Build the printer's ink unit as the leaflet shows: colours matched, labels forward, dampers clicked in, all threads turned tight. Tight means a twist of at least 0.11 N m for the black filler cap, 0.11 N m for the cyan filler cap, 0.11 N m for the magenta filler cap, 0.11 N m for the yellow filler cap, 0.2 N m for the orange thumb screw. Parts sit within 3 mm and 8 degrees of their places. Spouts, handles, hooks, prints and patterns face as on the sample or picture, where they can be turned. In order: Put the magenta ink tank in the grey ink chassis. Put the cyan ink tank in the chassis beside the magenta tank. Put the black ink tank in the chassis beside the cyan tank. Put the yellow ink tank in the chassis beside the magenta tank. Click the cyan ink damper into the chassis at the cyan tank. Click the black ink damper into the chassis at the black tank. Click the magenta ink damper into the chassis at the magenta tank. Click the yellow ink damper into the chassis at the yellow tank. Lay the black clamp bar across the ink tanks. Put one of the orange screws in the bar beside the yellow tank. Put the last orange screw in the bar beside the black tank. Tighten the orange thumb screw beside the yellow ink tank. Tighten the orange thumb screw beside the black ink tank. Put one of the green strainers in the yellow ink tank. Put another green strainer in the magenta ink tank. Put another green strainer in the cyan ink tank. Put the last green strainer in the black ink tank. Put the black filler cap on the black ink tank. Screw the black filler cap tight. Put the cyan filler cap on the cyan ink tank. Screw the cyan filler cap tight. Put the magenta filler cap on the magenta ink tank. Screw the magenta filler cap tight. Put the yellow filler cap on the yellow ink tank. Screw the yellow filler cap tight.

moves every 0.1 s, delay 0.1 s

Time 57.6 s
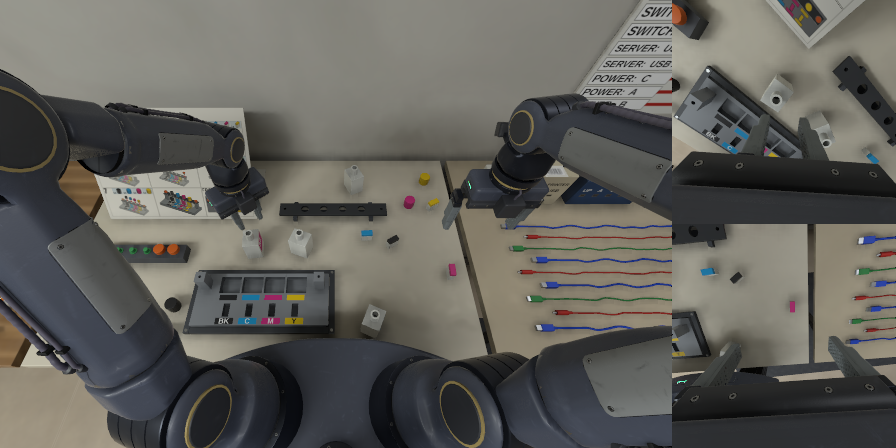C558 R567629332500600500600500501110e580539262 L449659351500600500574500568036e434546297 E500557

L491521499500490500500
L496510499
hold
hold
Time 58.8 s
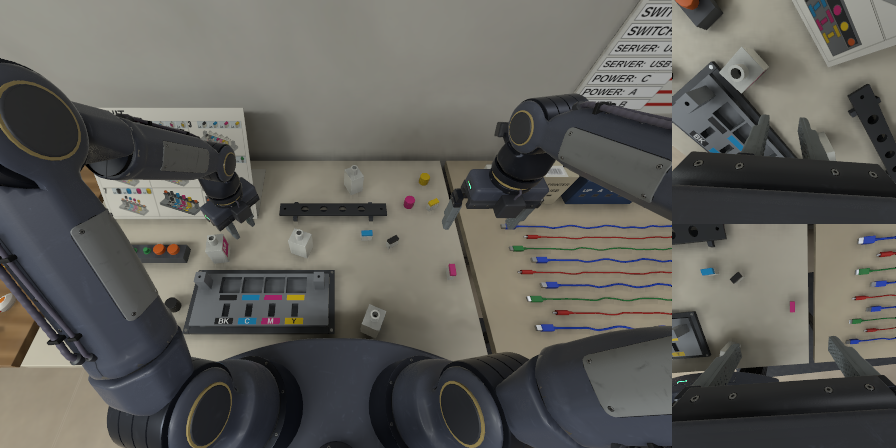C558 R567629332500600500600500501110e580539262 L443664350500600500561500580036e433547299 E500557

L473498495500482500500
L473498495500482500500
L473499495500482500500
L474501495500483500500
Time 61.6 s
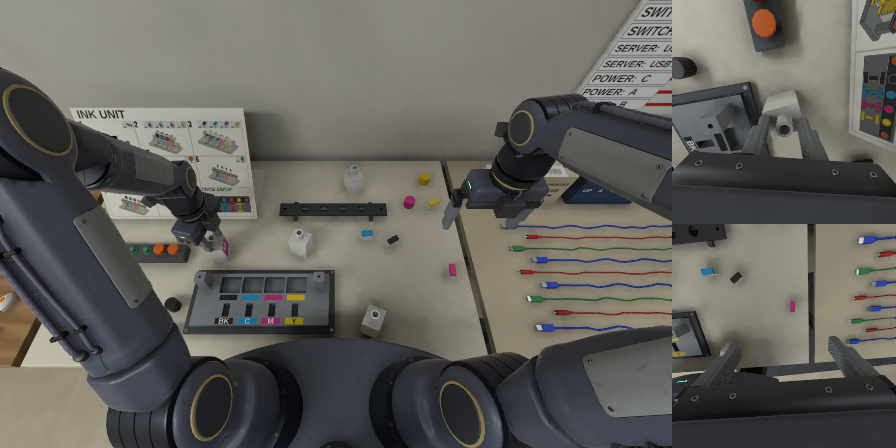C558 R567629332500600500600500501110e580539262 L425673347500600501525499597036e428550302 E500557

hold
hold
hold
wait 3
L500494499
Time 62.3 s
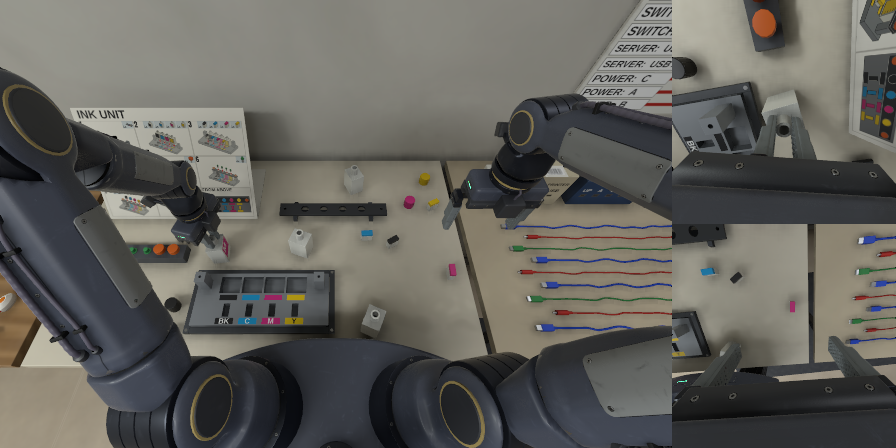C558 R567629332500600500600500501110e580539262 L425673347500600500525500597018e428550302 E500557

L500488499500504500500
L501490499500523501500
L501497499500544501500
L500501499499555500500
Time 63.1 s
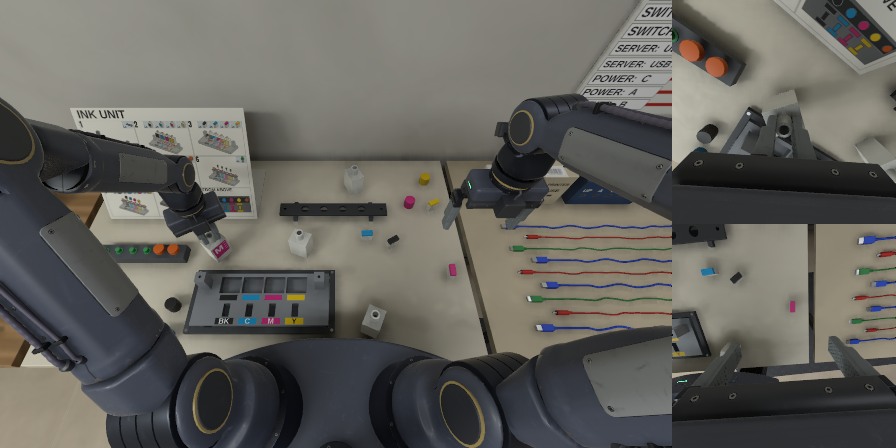C558 R567629332500600500600500501110e580539262 L425668346500600500589500545018e422549296 E500557

L524490486500515500500
L528492483500518500500
L530494481500518500500
L530496480499519500500
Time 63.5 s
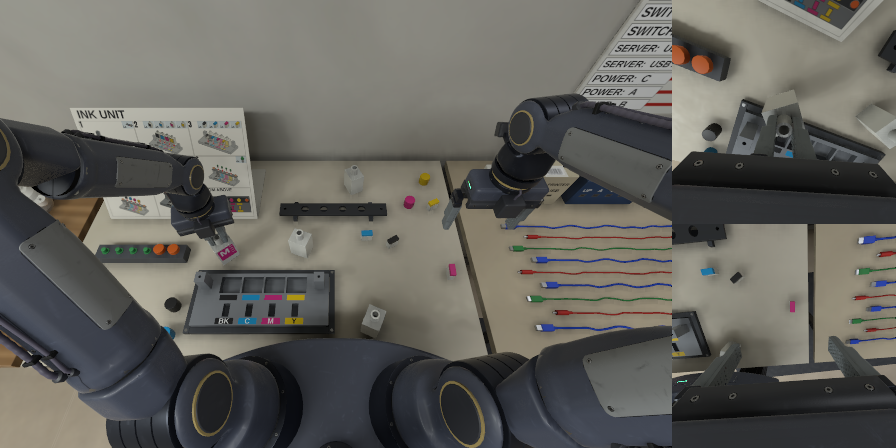C558 R567629332500600500600500501110e580539262 L435664341499600501597500524018e425545291 E500557

L531498480500519500500
L530499481500519499500
L531500481500519499500
L530501481500518500500
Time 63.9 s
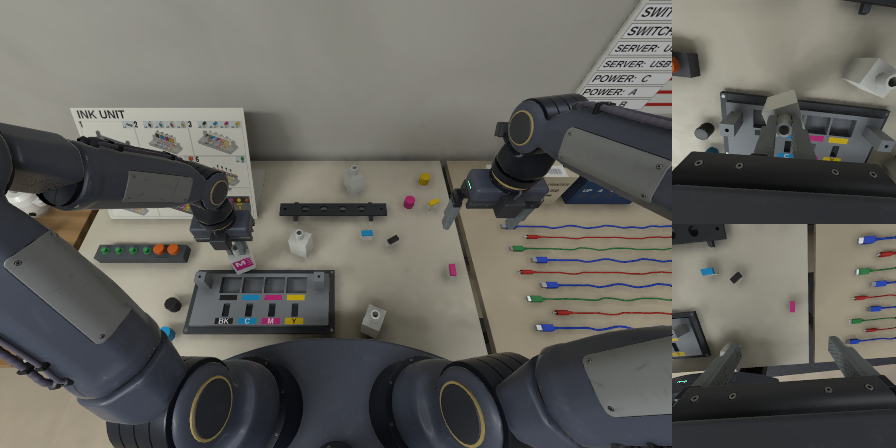C558 R567629332500600500600500501110e580539262 L447663334500600500600500497018e427543289 E500557

L530503481500518500500
L528504482500517500500
L524506484499515500500
L517507489499512500500
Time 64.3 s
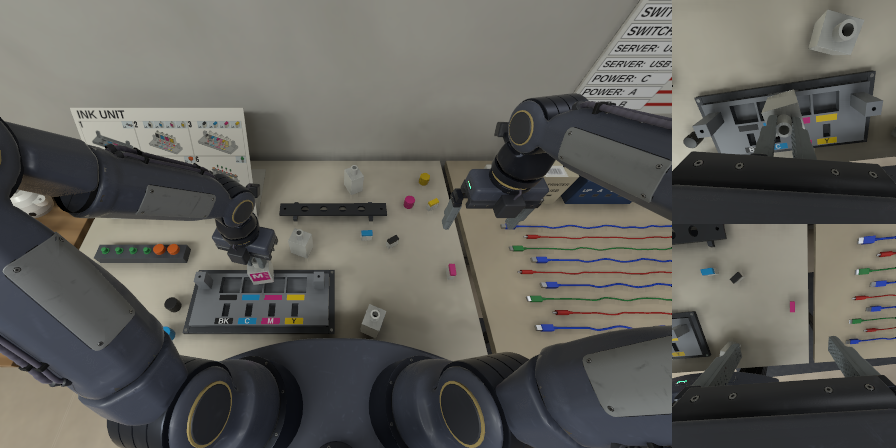C558 R567629332500600500600500501110e580539262 L459664326499600500596501472018e431543290 E500557

L509507494500508499500
L504505496
hold
hold
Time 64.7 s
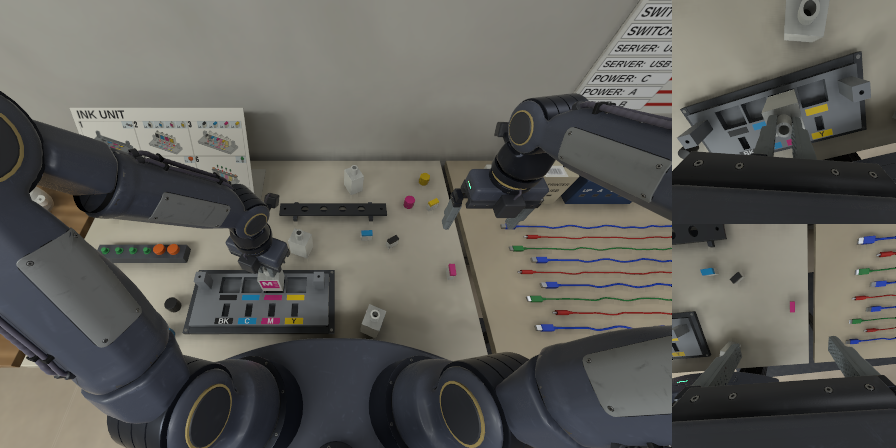C558 R567629332500600500600500501110e580539262 L463666324500600500593500463018e432543292 E500557

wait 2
L499503499500500501500
L500505499
L500506500
L500507500
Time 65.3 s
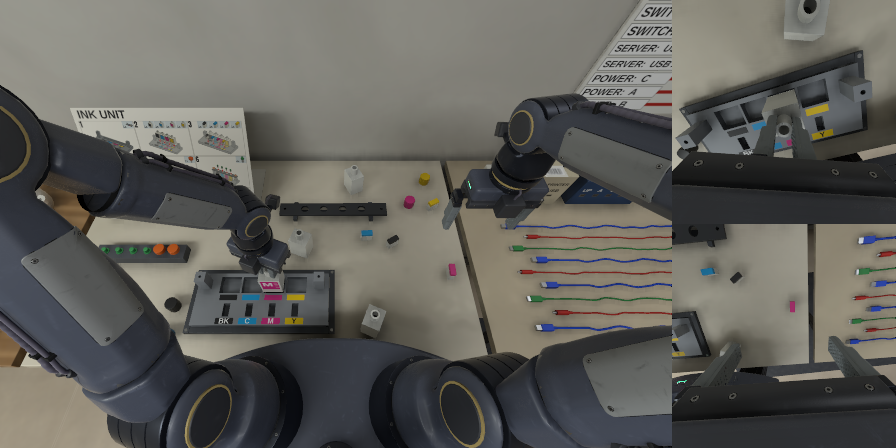C558 R567629332500600500600500501110e580539262 L463667324499600500593500463018e433544294 E500557

L500507499
L501507499
L501506499
L500506500
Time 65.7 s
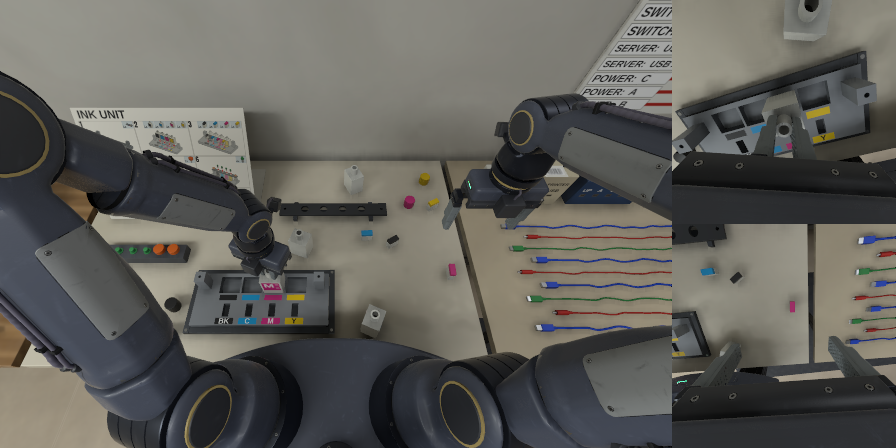C558 R567629332500600500600500501110e580539262 L463669324499600500593501463018e434545296 E500557

L500507500
L500506500500500499514
L501504500e497502502
Le497501501
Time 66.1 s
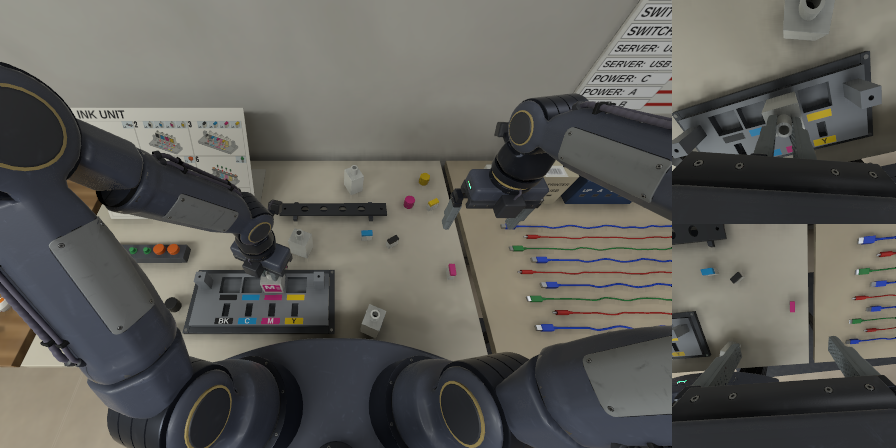C558 R567629332500600500600500501110e580539262 L463671324500600499593500463018e434546298 E500557

hold
hold
hold
L499501498
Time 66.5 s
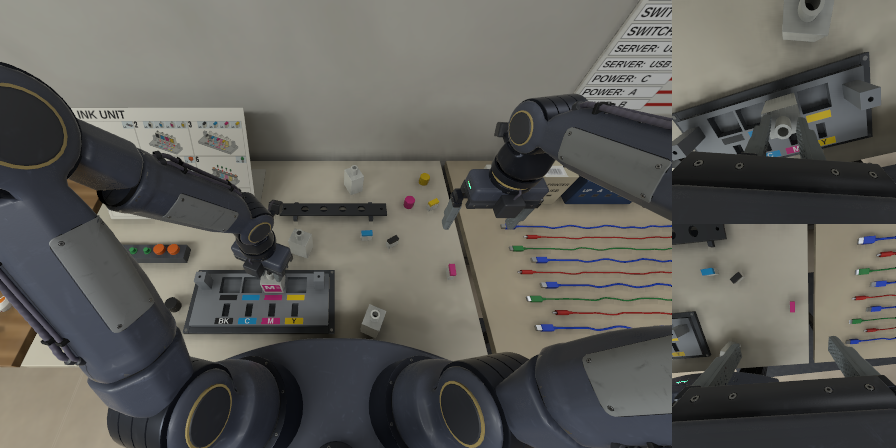C558 R567629332500600500600500501110e580539262 L464672325500600499593500463032e434546298 E500557

hold
hold
hold
R493505495500498500460 L500491499
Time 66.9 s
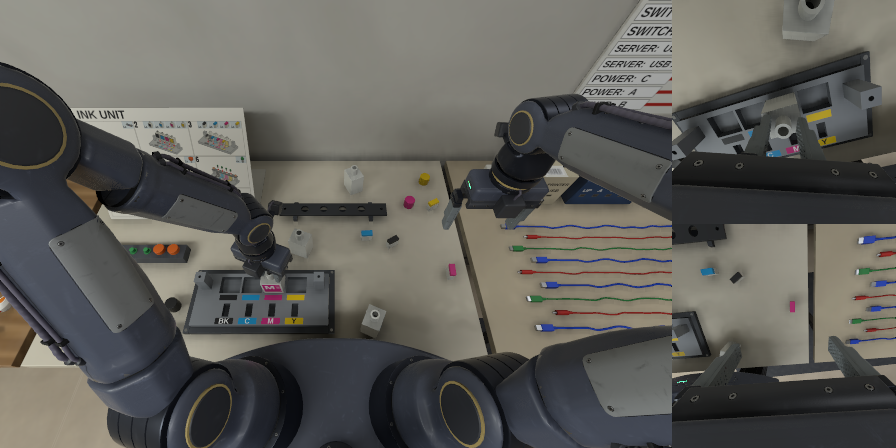C558 R567629332500600500600500501110e580539262 L463672324500600500593500463032e434546298 E500557

R486510489500495500460 L498482500500499500500
R475518482500491500460 L487481501501492500500
R467524477500488500500 L474485502501485500500
R461529474500486500500 L465489503500481500500
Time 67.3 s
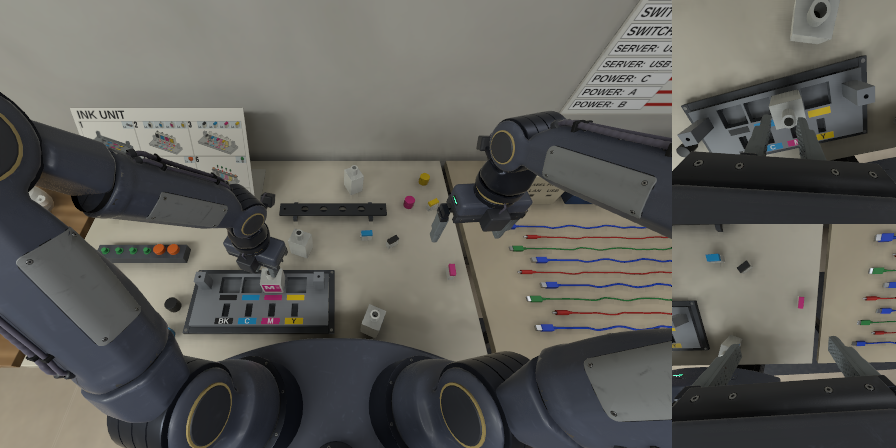C558 R558635326500600500599500513110e580539262 L458665325500600500596500473032e429543290 E500557

R459530472500486500500 L463492504500480500500
R459530472500485501460 L463493504500480500500
R461529473500485501460 L463494504500480501500
R460531473500486501463 L462494504500479501500
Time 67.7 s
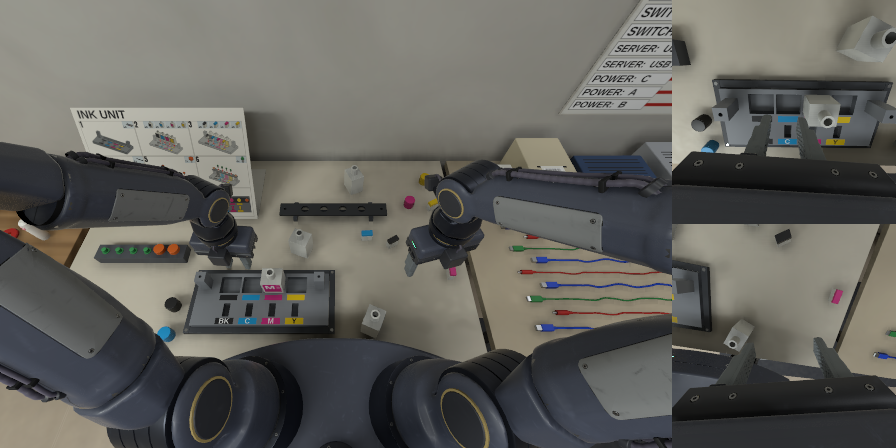C558 R542647315500600500594500533070e577538268 L443661327500600500600500501032e424542282 E500557

R460532473500486500500 L462495504500479500500
R462531474500486500500 L463495505500480500500
R465530476500487501500 L463495504500481500500
R473526481500489501500 L463495504500480500500
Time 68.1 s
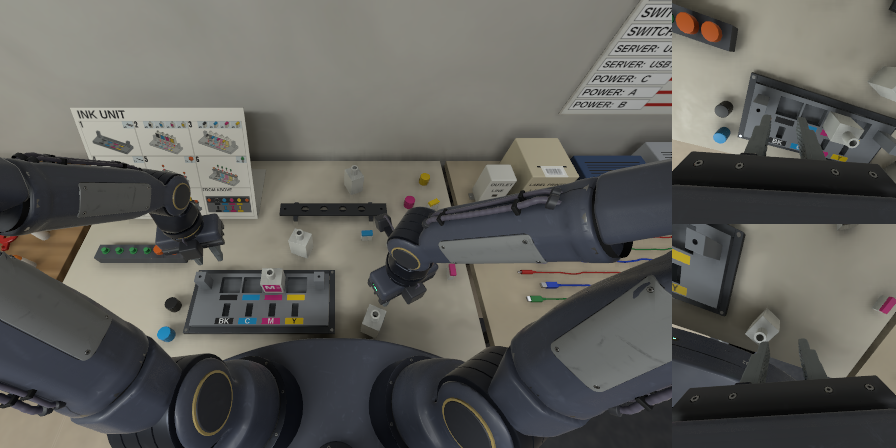C558 R526660305501600500586500551036e566539283 L428659329500600500595500530032e422542278 E500557

R483519488500493501500 L463495504500480500500
R492510494500497501500 L463495504500480501500
L463495504500480501500
L464495503500480501500
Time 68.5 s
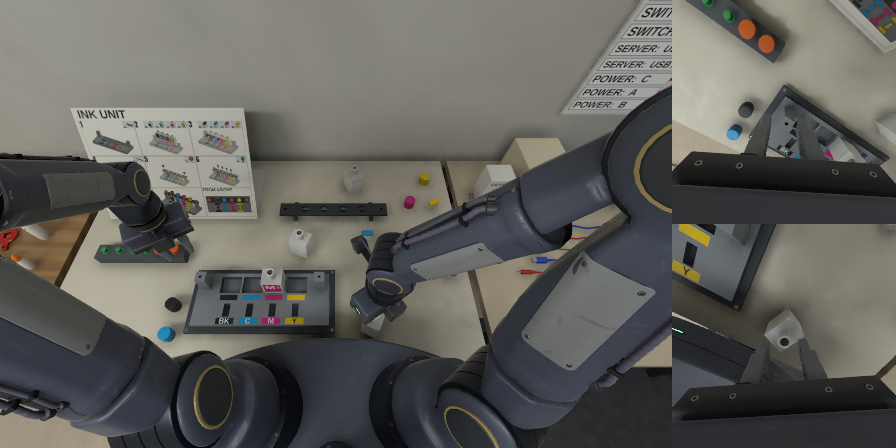C558 R522665301500600500582500557036e559540288 L412656331500600500583500556032e420542277 E500557

R501501499500500500500 L464496504500480500500
R501501499 L463496504500479500500
L463496504501480500500
L463495504501480501500
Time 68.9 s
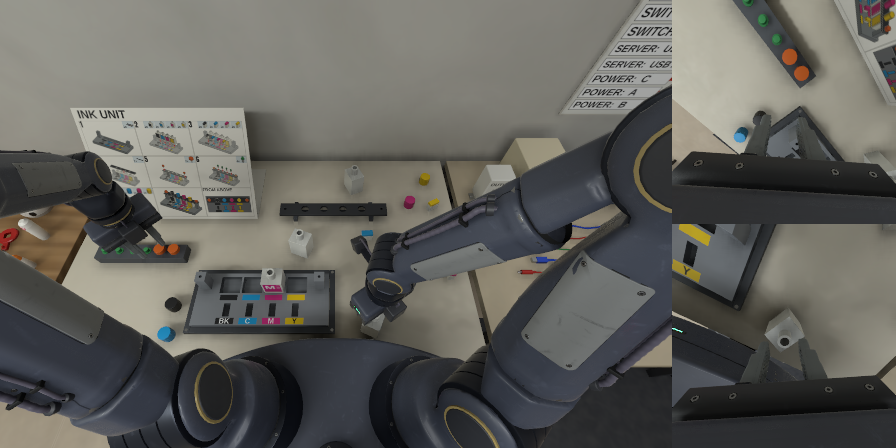C558 R522665301500600500582500557036e560540288 L397654333500600500563500577032e418543279 E500557

L463495504500480501500
L464496504500480500500
L464496504500480500500
L463496503500480500500
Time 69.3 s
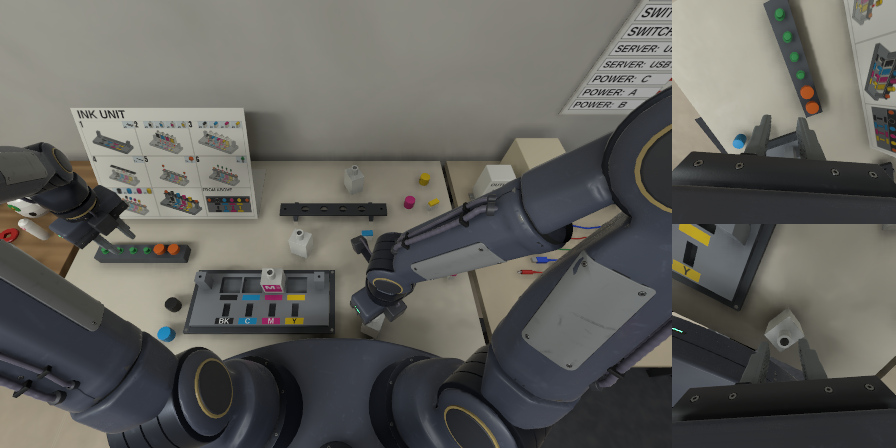C558 R522665301500600500582500557036e560540288 L382652334500600500538500592032e415546283 E500557

L465496503500481501500
L472497502500485501500
L483498502501490500500
L492499501501495500500
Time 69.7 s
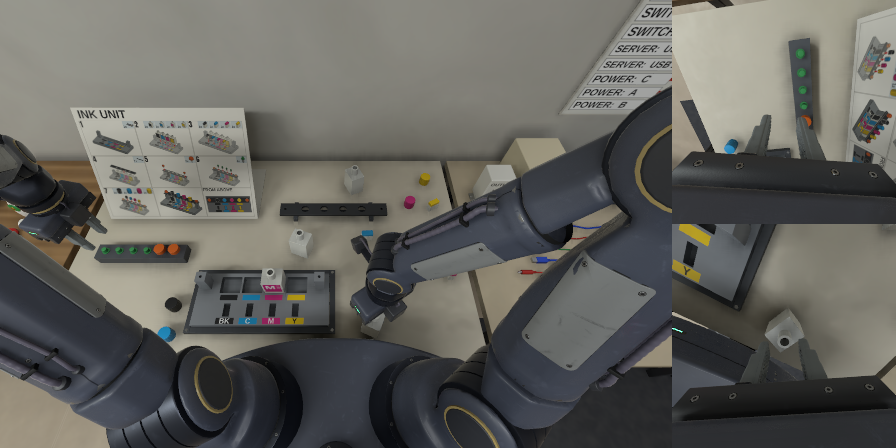C558 R522665301500600500582500557036e560540288 L370651336500600500517500598032e413549287 E500557

hold
hold
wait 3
R501502499
L502500499
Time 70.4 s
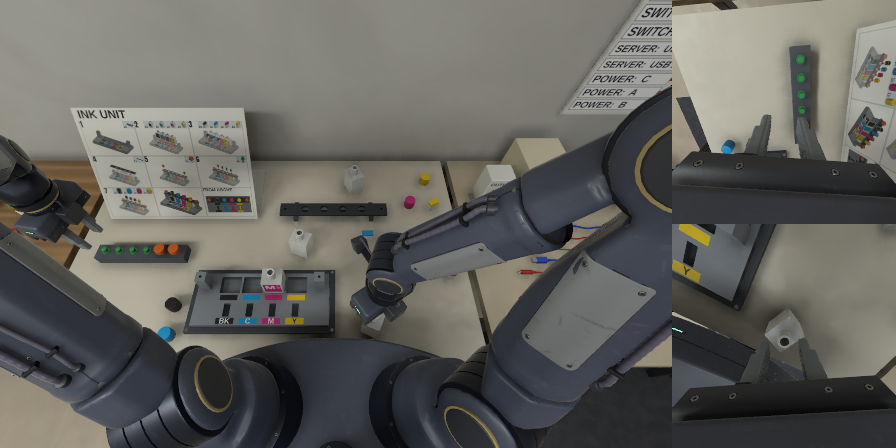C558 R522665301500600500582500557036e560540288 L369651336500600500516500599032e412549287 E500557

hold
hold
hold
R502509499
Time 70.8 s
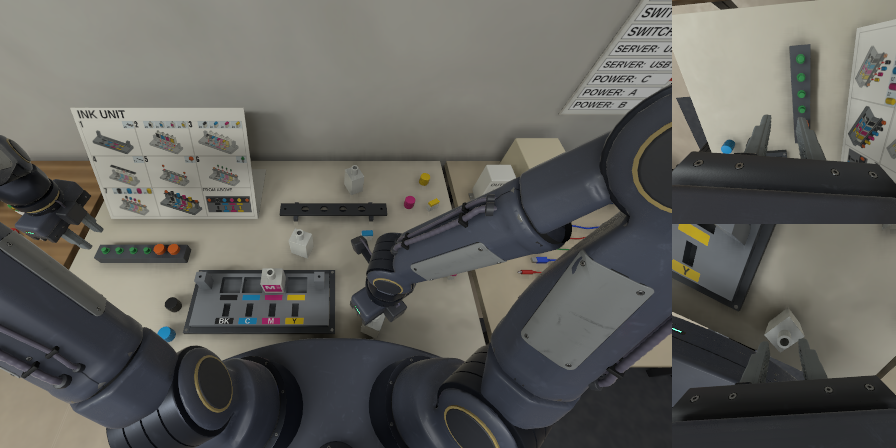C558 R522665301500600500582500557036e559540289 L369651336500600500516500599032e413549287 E500557

R502517499501499500500
R501520499 L500500499
R500518499
R501513499
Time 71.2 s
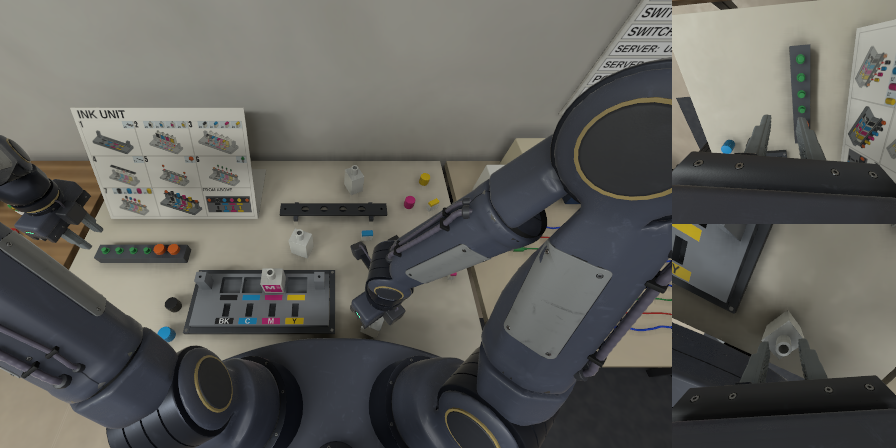C558 R522672301500600500582500557036e552542294 L369651336500600500516500599032e413549287 E500557

hold
hold
R501501499500500500464
hold
hold
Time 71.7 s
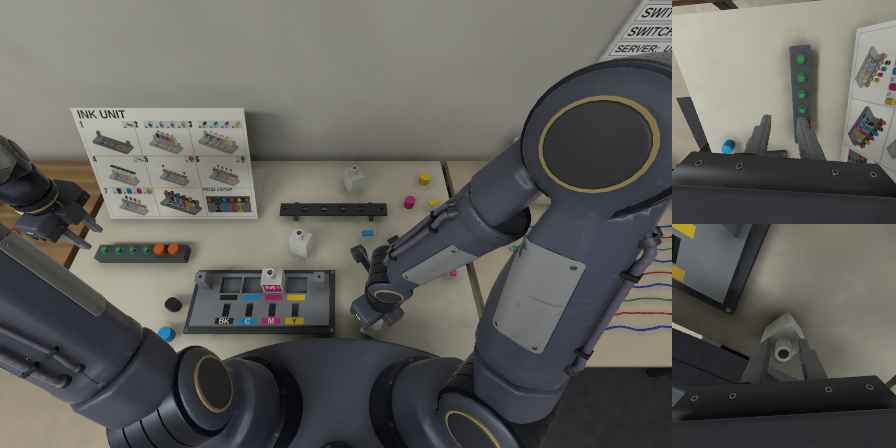C558 R522673301500600500582500557036e550542295 L369651336500600500516500599032e413549287 E500557

hold
hold
hold
hold
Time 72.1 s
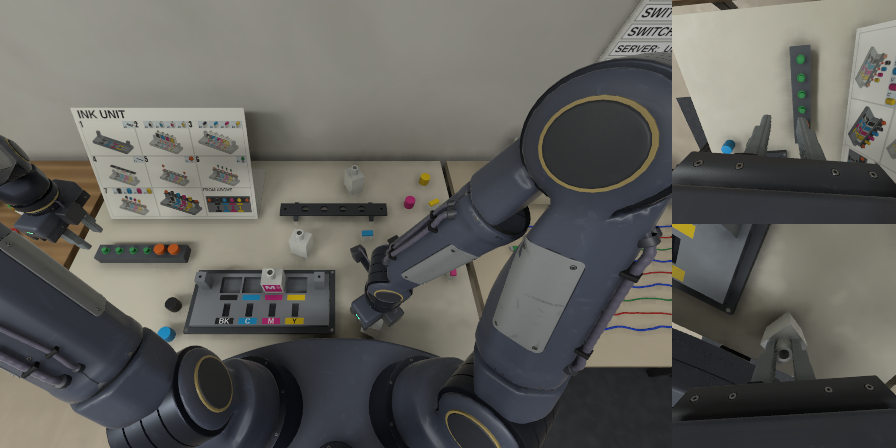C558 R522673301500600500582500557018e550542295 L369651336500600500516500599032e413549287 E500557

hold
R501493499500501500500
R499485499500502500500
R491475502501507500500
R482469505500513500500
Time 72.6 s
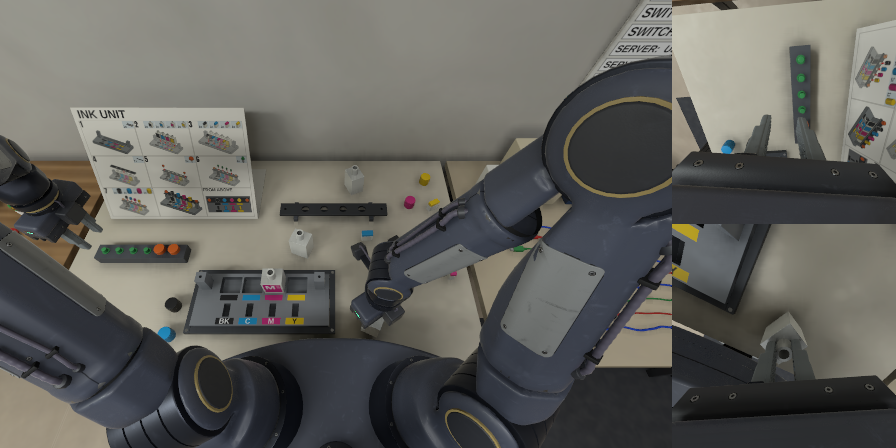C558 R522669301500600500583500555018e556540290 L369651336500600500516500599032e413549287 E500557

R470467509500518501500
R462471511500520501500
R456475513500520500500
R455480514500520500500
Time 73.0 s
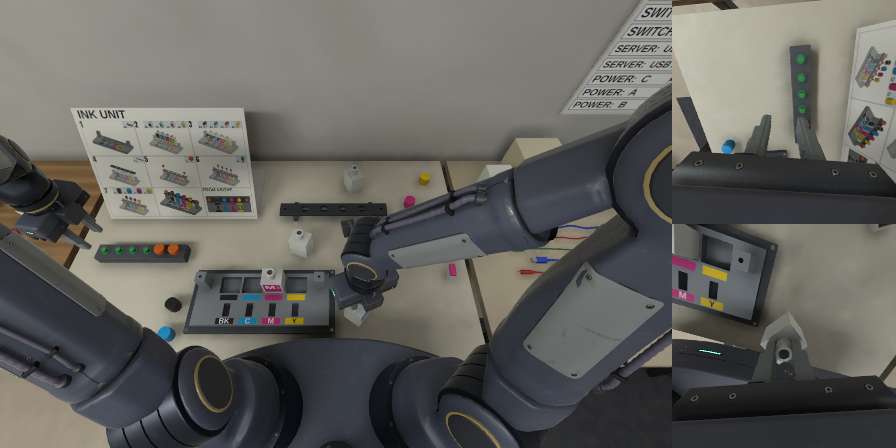C558 R509656306500600500595500532018e555538286 L369651336500600500516500599032e413549287 E500557

R454483515500520501500
R453485515500520501500
R453487515500520501500
R453490515501519500500
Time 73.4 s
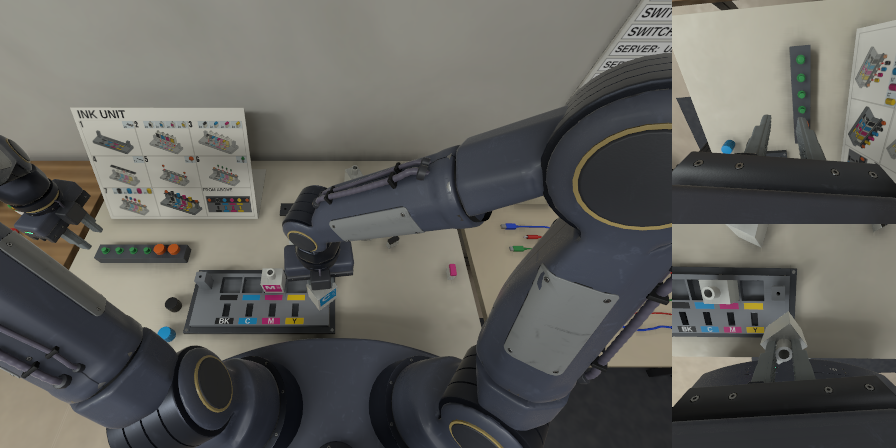C558 R489648312500600500600500504018e543540289 L369651336500600500516500599032e413549287 E500557

R452493515501519500500
R450495515500520501500
R452500515500520501500
R453505514501519501500
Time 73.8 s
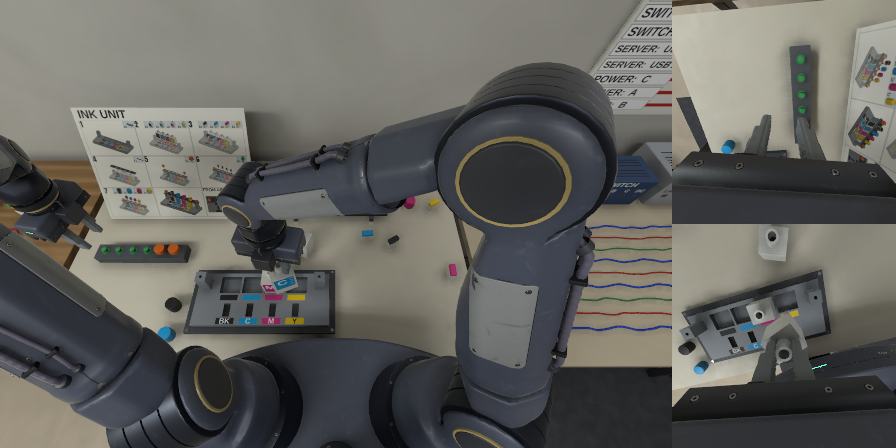C558 R468645318500600500597500476018e527545292 L369651336500600500516500599032e413549287 E500557

R457516513501520500500
R463526511500519501500
R478537507500513501500
R492541503501507501500 L502500499
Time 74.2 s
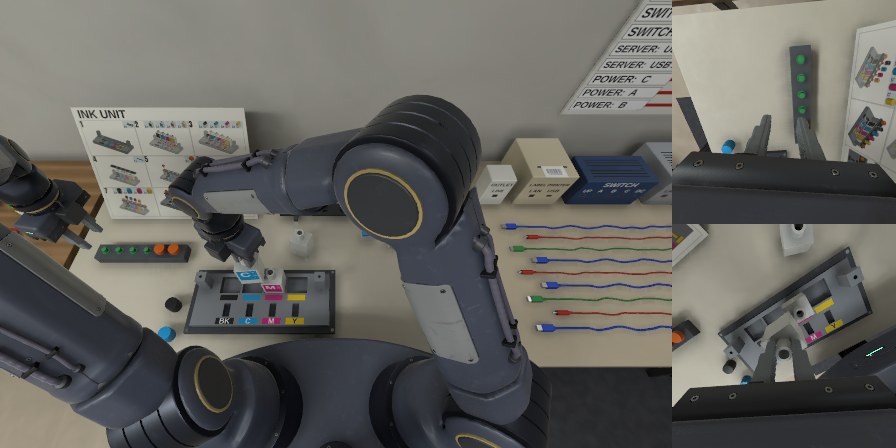C558 R451653323500600500587500450018e511555295 L369651336500600500516500599032e413549287 E500557

R500536500
R502524499
R502513499500500500500
hold
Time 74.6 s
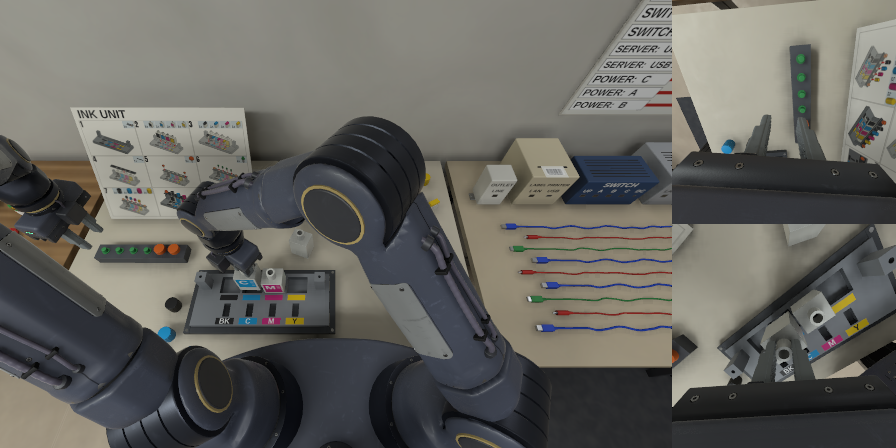C558 R450665324500600500585500447018e506559297 L370651336500600500516500599032e413549287 E500557

hold
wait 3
R501499499
hold
hold
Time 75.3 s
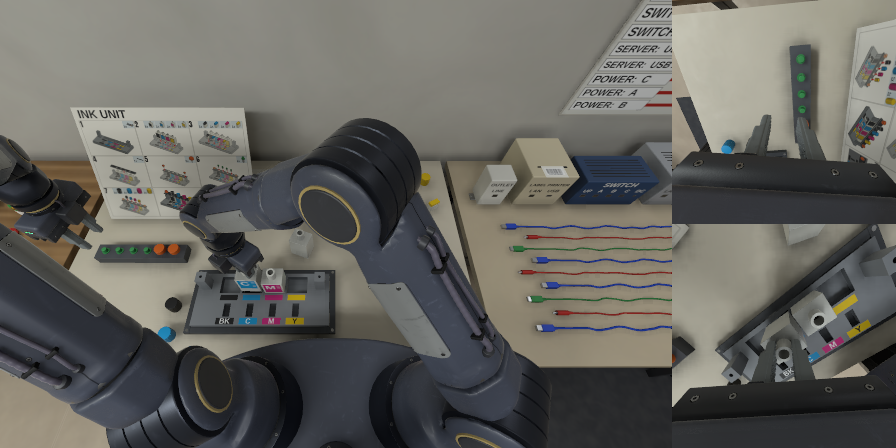C558 R451666324500600500585500447018e506559297 L370651336500600500516500599032e413549287 E500557

hold
R500502499
R500504499500499500500
R500505499
R501506499
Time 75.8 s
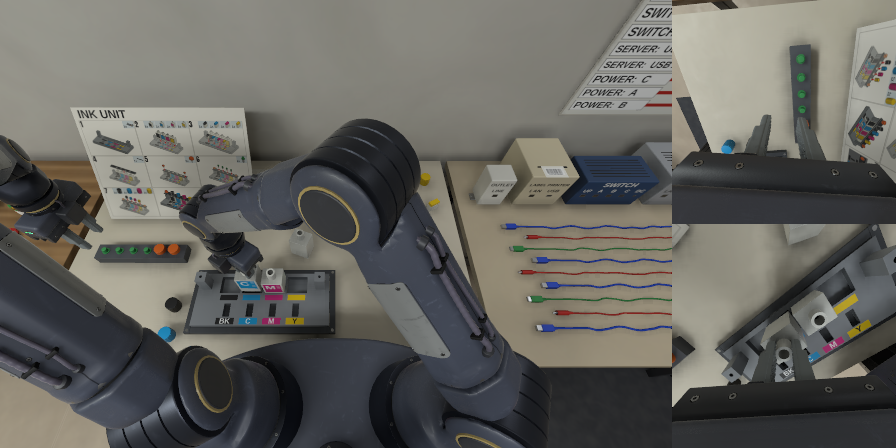C558 R450666324500600500585500448018e506560297 L370651336500600500516500599032e413549287 E500557

R501506499
R502506499
R502506500
R502507500
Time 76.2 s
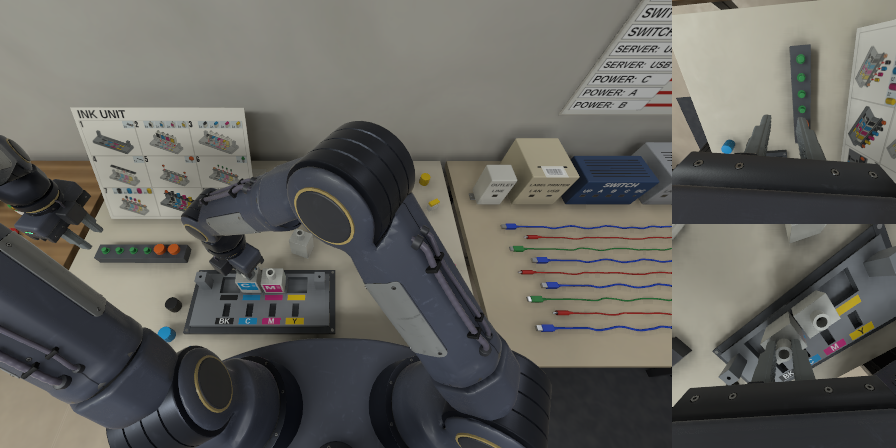C558 R450669324500600500585500448018e505561298 L370651336500600500516500599032e413549287 E500557

R501507500
R501507500
R502506500500500499514
R502504500
